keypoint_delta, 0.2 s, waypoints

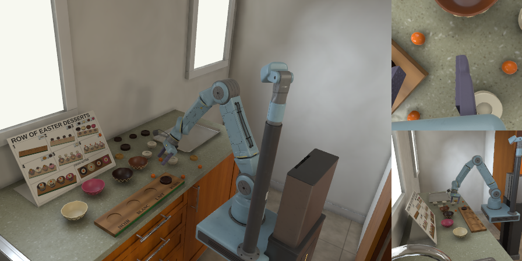R -121 807 1355, -56 81 -19, -34 -1 94, 65. Base. Camera 884, 3 43 90, 100 -7 0

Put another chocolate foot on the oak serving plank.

R481502581462493533507494542 B500500500
